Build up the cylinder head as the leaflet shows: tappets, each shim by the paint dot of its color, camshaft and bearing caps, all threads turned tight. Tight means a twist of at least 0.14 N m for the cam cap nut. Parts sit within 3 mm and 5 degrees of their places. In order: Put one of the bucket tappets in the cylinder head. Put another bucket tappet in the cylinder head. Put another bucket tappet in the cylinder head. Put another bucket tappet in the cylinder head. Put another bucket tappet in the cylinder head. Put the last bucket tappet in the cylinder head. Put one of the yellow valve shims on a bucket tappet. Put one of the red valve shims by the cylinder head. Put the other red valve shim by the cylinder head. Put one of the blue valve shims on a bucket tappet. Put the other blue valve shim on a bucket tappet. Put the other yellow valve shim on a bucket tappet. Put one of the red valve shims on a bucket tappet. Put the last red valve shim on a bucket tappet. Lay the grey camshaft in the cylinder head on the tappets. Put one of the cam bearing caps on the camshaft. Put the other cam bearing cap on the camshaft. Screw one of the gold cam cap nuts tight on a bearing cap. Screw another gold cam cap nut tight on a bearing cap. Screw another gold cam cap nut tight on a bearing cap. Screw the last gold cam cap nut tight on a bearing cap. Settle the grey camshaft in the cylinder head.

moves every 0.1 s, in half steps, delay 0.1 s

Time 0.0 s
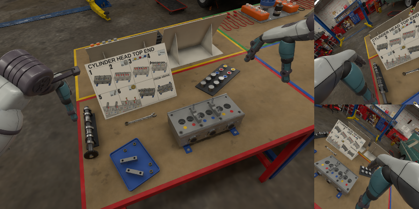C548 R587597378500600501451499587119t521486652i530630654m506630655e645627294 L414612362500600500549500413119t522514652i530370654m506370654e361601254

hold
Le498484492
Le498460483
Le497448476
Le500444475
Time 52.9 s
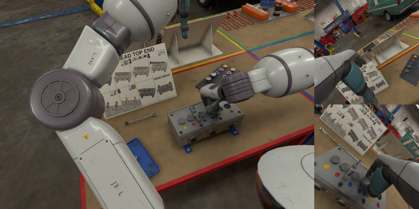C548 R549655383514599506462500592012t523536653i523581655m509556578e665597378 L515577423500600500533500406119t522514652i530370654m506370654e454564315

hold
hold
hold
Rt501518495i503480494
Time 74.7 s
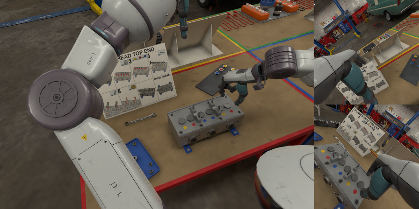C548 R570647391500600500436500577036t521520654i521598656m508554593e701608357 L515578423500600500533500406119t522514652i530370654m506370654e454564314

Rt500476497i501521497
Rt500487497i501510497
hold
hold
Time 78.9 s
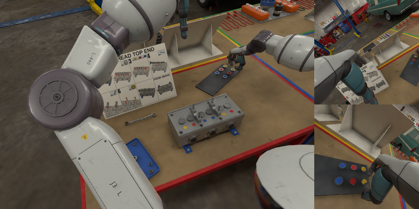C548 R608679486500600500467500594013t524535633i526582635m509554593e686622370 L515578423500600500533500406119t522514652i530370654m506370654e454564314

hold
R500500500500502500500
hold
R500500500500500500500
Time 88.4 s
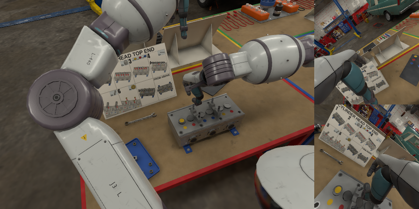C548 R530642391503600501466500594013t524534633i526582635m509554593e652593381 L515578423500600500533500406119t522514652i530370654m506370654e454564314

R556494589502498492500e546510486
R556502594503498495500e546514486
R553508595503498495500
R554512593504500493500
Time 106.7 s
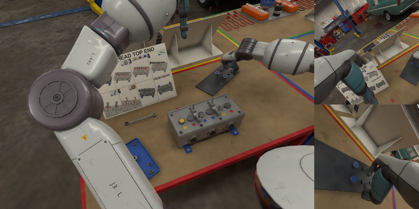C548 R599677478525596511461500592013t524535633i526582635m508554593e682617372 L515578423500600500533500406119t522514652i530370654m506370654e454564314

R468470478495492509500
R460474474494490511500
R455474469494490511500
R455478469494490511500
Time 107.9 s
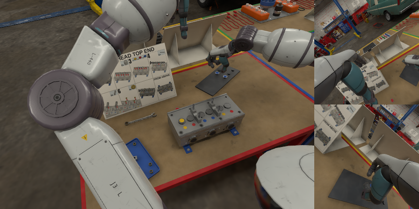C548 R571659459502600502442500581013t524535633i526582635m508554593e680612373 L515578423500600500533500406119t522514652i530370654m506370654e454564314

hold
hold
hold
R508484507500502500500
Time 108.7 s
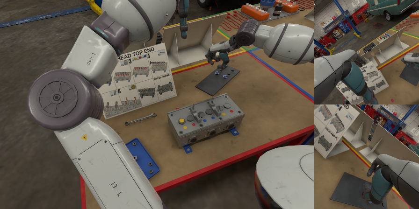C548 R571654460500600500442500582013t524535633i526582635m508554593e680611373 L515577422500600500533500406119t522514652i530370654m506370654e454564314

R547510548500514500500e504500497
R543510543500512500500
R541508538503512499500
R545510543503514499500
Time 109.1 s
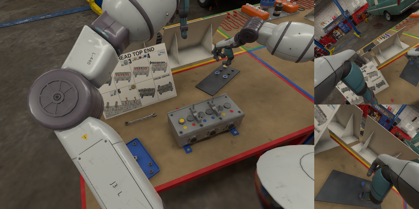C548 R581655469500600499450500587013t524535633i526582635m508554593e681612373 L515578423500600500533500406119t522514652i530370654m506370654e454564314

R551510548500514500500
R548510546500512500500e499500502
R537508536501510498500
R519502519503506499500
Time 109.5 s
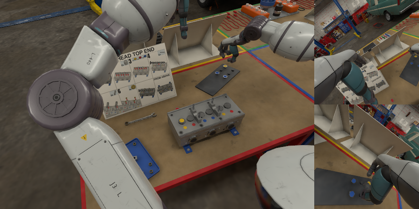C548 R592658480500600499460500592013t524535633i526582635m508554593e681613373 L515578423500600500533500406119t522514652i530370654m506370654e454564314

R506500506
hold
hold
R498524487500502500500
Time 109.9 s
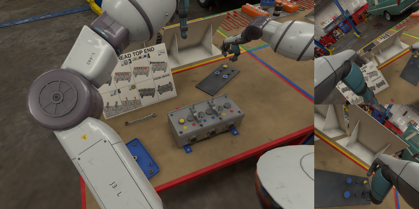C548 R594658481500600500461499592013t524535633i526582635m508554593e681613373 L515578423500600500533500406119t522514652i530370654m506370654e454564314

R494546477500504500500
R495552472500506500500
R495546475
R494546474500504500500e514508491
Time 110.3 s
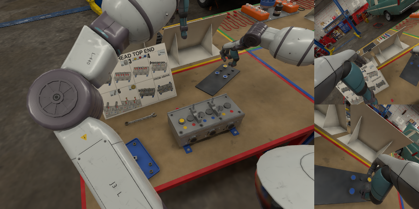C548 R593667477500600501464499593013t524535633i526582635m508554593e684617371 L515578423500600500533500406119t522514652i530370654m506370654e454564314

R494550474498504499500
R495546475498504499500
R496542478
R498524487
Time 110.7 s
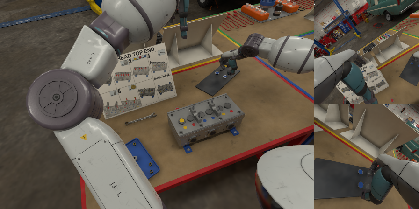C548 R592677471500600500467500594013t524535633i526582635m508554593e686619370 L515578423500600500533500406119t522514652i530370654m506370654e453564314

R498510495
hold
hold
R500508500500502500500
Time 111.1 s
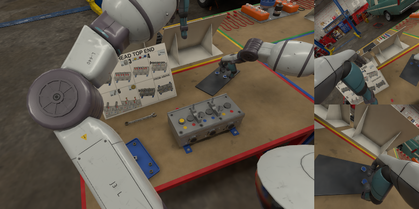C548 R591679470500600500467500594013t524535633i526582635m508554593e687620370 L515578423500600500533500406119t522514652i530370654m506370654e454564314

R500516500
R500518500
R501514503
hold
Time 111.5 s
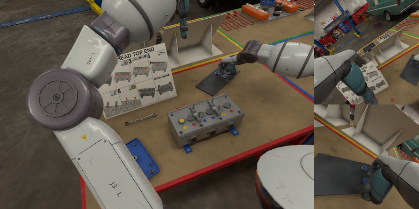C548 R591682470500600500468500595013t524535633i526582635m508554593e687621370 L515578423500600500533500406119t522514652i530370654m506370654e454564314

R500502500
hold
hold
Rt500502500i500498500
Rt500505500i500495500
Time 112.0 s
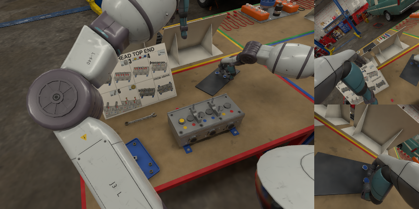C548 R591683470500600500468500595013t524535633i526582635m508554593e687621370 L515578423500600500533500406119t522514652i530370654m506370654e454564314

R500494500
R500490500i500495500
R500492500i500495500
Rt500501500i500495500
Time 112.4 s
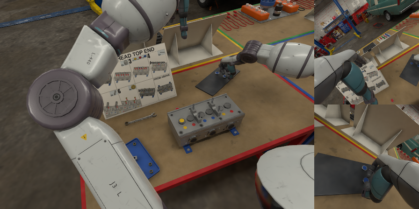C548 R591681470500600500468500595006t524539633i526577635m508554593e687621370 L515578423500600500533500406119t522514652i530370654m506370654e454564314

Rt500502500i501495500
Rt500503500i501495500
Rt500504500i501495500
Rt500504500i500495500
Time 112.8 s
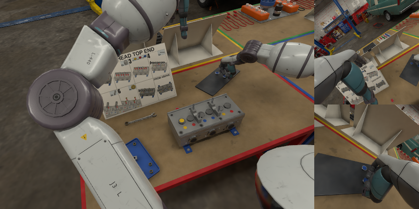C548 R591681470500600500468500595000t524542633i527571636m508554593e687621370 L515578423500600500533500406119t522514652i530370654m506370654e454564314

Rt500504500i500495500
R500498500t500499500i499505500
R500494500t500495500i499510500
R500490500t500491500i498513500e500490500
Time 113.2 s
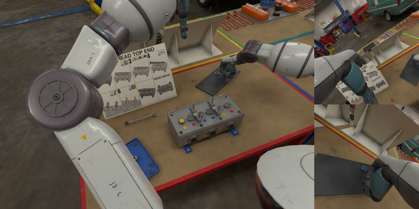C548 R591681470500600500468500595000t524544633i527569636m508554593e687621370 L515578423500600500533500406119t522514652i530370654m506370654e454564314

R500490500t500491500i499510500
R498492499t500494500
R500494500
R500498500
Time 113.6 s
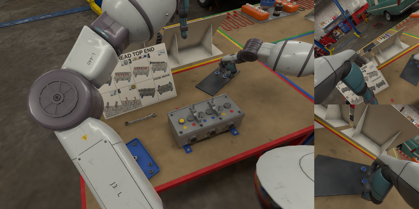C548 R591679470500600500468500595013t524535633i526581636m508554593e687620370 L515577423500600500533500406119t522514652i530370654m506370654e454564314

hold
hold
R499510502
R499518502499498502500
R499520502
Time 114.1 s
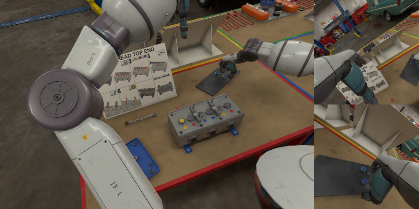C548 R591680470500600500468500595013t524535633i526582636m508554593e686620370 L515577423500600500533500406119t522514652i530370654m506370654e454564314

R499516502
R500508500
hold
hold
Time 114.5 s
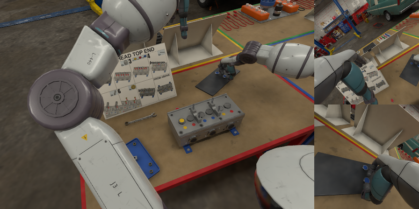C548 R591683471500600500467500594013t524535633i526582636m508554593e686621370 L515578423500600500533500406119t522514652i530370654m506370654e454564314

hold
Rt500502500i500498500
Rt500505500i500495500
Ri500495500
Ri501495500
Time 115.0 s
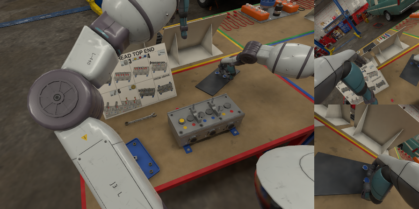C548 R591683471500600500467500594009t524538633i526579636m508554593e686621370 L515578423500600500533500406119t522514652i530370654m506370654e454564314

Rt500497500i500499500
Rt500499499i500498499m500500499
Rt500501498i500497498m501499496
R500494500t501503498i501496498
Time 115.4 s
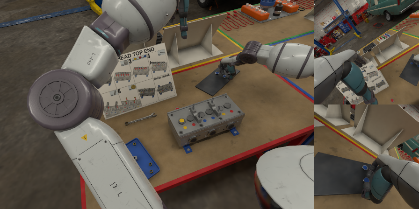C548 R591683471500600500467500594008t524537633i526577635m508554592e686621370 L515578423500600500533500406119t522514652i530370654m506370654e454564314

R500488500t501503499m500500496
Rm500500496
Rm500500496
R500500500m500500496
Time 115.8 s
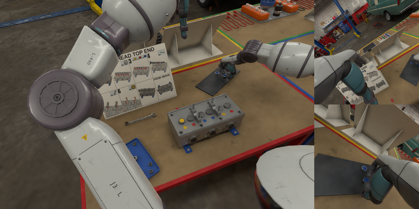C548 R591681471500600500467500594007t524537633i527576635m509554587e687621370 L515577423500600500533500406119t522514652i530370654m506370654e454564314

Rt500504499m500500496
R498496499
R496484495i500496499m500501497
R492470489
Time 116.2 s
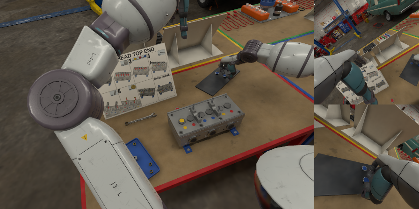C548 R591681470500600500467500594007t524538633i527576635m509554582e687620370 L515578423500600500533500406119t522514652i530370654m506370654e454564314

R486460476e505482496
R477456463e506474494
R471456453
R470458450
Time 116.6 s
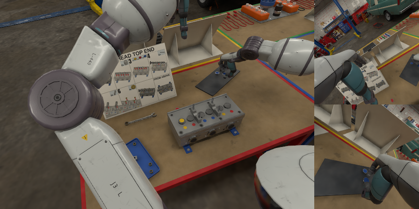C548 R587672464499600500467500594008t524537633i526575636m509555581e688616369 L515577423500600500533500406119t522514652i530370654m506370654e454564314

R473466454
R475470462500500500500
R475470462
R472468455
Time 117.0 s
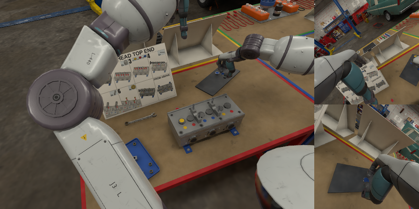C548 R581665454499600501467499594008t524537633i526575636m509555581e688614368 L515578423500600500533500406119t522514652i530370654m506370654e454564314

R466464445e496480500
R463464439e496476500
R460464435e492478502
R459466433e486480506
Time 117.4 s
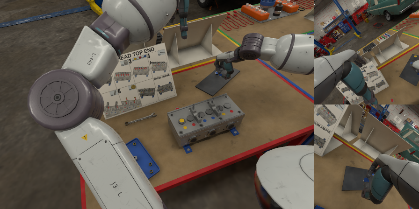C548 R575658444499600501467499594008t524537633i526575636m509555581e688611368 L515578423500600500533500406119t522514652i530370654m506370654e454564314

R458470430e486480506
R457472432e479480509
R457472432e479478509
R458476430
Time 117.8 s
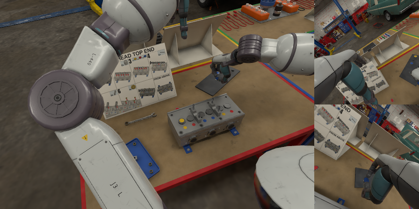C548 R565650427499600501467499594008t524537633i526575636m509555581e684605369 L515577423500600500533500406119t522514652i530370654m506370654e454564314

R458478427
R457478429
R457482429e468472512
R458484427
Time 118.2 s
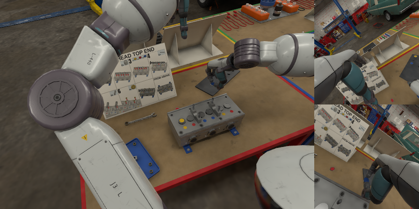C548 R557646413499600501467499594008t524537633i526575636m509555581e680603371 L515578423500600500533500406119t522514652i530370654m506370654e454564314

R460488426
R459494428
R464502435
R470510445e467484511
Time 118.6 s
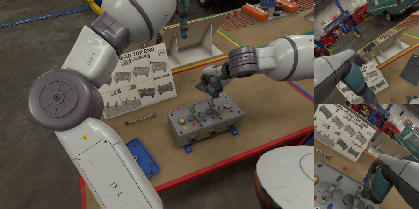C548 R548644397499600501467499594008t524537633i526575636m509555581e673598374 L515577423500600500533500406119t522514652i530370654m506370654e454564314

R476518453
R480524457
R482534461
R486544467
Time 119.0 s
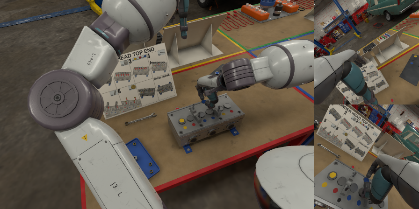C548 R542648385500600500467499594008t524537633i526575636m509555581e665596377 L515577423500600500533500406119t522514652i530370654m506370654e454564314

R491544479
R496536491e493508505
R499522497e497500501
Re497504501
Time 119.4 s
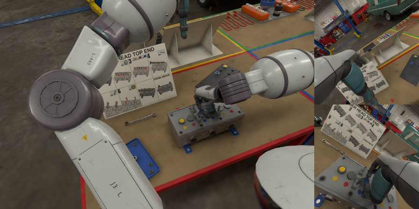C548 R540657381500600500467500594008t524537633i526575636m509555581e662598379 L515578423500600500533500406119t522514652i530370654m506370654e454564314

hold
hold
hold
hold
R500502500
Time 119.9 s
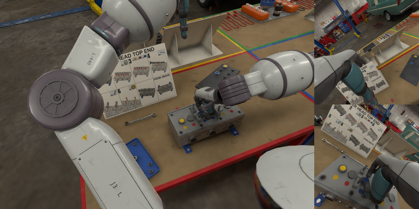C548 R540657381500600500467500594008t524537633i526575636m509555581e663599379 L515578423500600500533500406119t522514652i530370654m506370654e454564314

R497506501
R497508501
R500508500
R500508500
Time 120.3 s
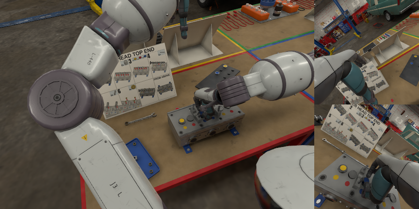C548 R540658381500600500467500594008t524537633i526575636m509555581e662600379 L515578423500600500533500406119t522514652i530370654m506370654e454564314

R500508500
R500506500
R500500500
hold
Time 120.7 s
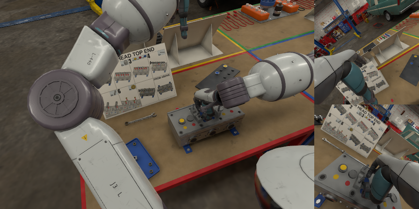C548 R540659381499600500467500594008t524537633i526575635m509555581e662600380 L515577423500600500533500406119t522514652i530370654m506370654e454564314

hold
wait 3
R501500498
R499498497
R499500497
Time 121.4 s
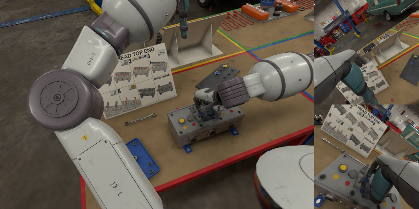C548 R540659381500600500467500594008t524537633i526575635m509555581e662600380 L515578423500600500533500406119t522514652i530370654m506370654e454564314

hold
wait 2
R502500501
hold
hold
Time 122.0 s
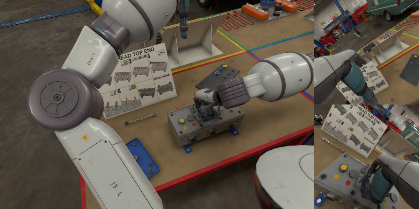C548 R540659380500600500467500594008t524537633i526575635m509555581e662600380 L515578423500600500533500406119t522514652i530370654m506370654e454564314

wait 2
Rt500502499i500498499
Rt500501500i500499500
Rt500499500i500501500
hold
Rt500498500i500502500
Rt500497500i499503500m500500501
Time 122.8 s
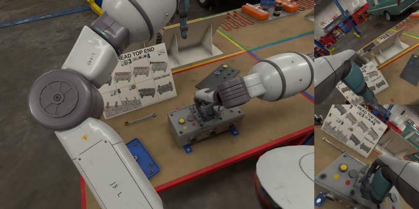C548 R540659380500600500467500594009t524537633i526576635m509555581e662600380 L515578423500600500533500406119t522514652i530370654m506370654e454564314

Rt500496500i499505500
Rt500498500
Ri500503500m500499504
Rt500501500m500499507
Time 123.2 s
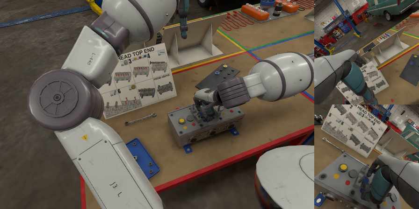C548 R540659380500600500467500594014t524533633i526580635m509555582e662600380 L515578423500600500533500406119t522514652i530370654m506370654e454564314

R500488504m500500507
R502464513m500500506
R506450531501500498500m500500504
R512452554m500500503
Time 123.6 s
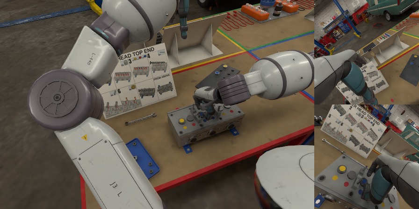C548 R540655382500600500467500594014t524534633i526582635m509554589e663599379 L515578423500600500533500406119t522514652i530370654m506370654e454564314

R514462567e523490487
R514474567501498498500e517490489
R512482561m500500501
R513486557501498498500
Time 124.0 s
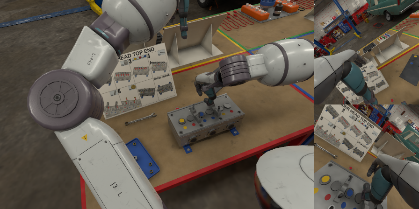C548 R543646396501600500466500594014t524534633i526582635m509554592e667597376 L515578423500600500533500406119t522514652i530370654m506370654e454564314

R516490563502498496500
R523492576504498497500
R530498587504496497500e520510493
R538506593502496496500e520510493
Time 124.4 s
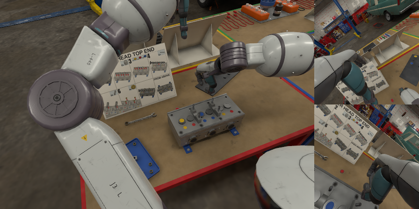C548 R546644409503600501465500594013t524534633i526582635m509554593e669599376 L515577422500600500533500406119t522514652i530370654m506370654e454564314

R543512593503496495500e519516494
R545520593503496495500e518522496
R548526592504496497500e519520494
R550528588504496497500
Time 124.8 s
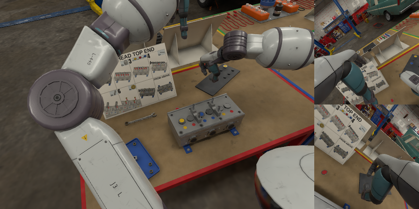C548 R555647429507600502462501592013t524534633i526582635m509554593e673602375 L515578423500600500533500406119t522514652i530370654m506370654e454564314

R552532585505496496500
R550536584505496496500
R549536586503496495500e507518499
R547540585e501518503
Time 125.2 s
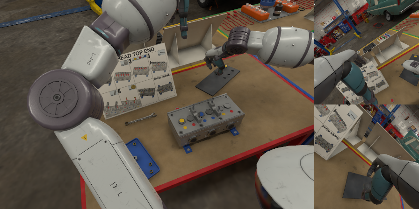C548 R566653449510599504459500591013t524534633i526582635m509554593e676607374 L515578423500600500533500406119t522514652i530370654m506370654e454564314

R541540576504498497500e497520505
R535540566504496497500e498518504
R527536555504496497500
R522534544504498497500
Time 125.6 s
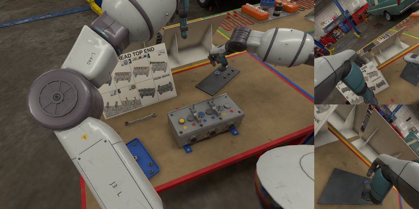C548 R576661466513599506456501590013t524534633i526582636m509554593e676610375 L515577423500600500533500406119t522514652i530370654m506370654e454564314

R518538542
R521546545503500499500
R518554542
R513554527e492518507
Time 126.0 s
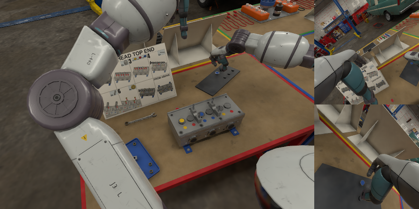C548 R581671478514599507456500590013t524534633i526582636m509554593e673616377 L515577423500600500533500406119t522514652i530370654m506370654e454564314

R507540513501498498500
R503516504
R500502500502500501500
hold
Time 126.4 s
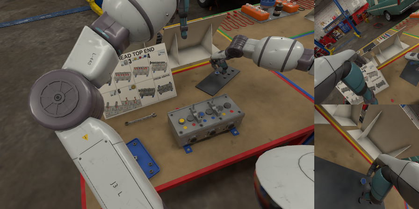C548 R582678480515599507455500589013t524534633i526582635m509554593e673618378 L515578423500600500533500406119t522514652i530370654m506370654e454564314

hold
R498514499
R496524500
R496524498
